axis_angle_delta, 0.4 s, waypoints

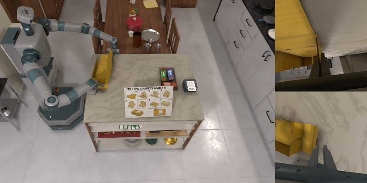R 569 -280 70, 4 39 -92, -11 -91 -39, 15. L 691 80 44, -12 -88 -47, 99 -12 -2, 3. Base. Camera 858 -1394 1637, 5 57 -82, 100 -4 3

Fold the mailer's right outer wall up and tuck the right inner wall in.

right position: 0.6 4.5 2.9; rotation: 0.99 -0.14 -0.01 19.9; gripper: 2.8
left position: -0.1 -0.3 -0.1; rotation: 0.13 -0.99 -0.06 0.2; gripper: 0.0
base: 0.0 0.0 0.0
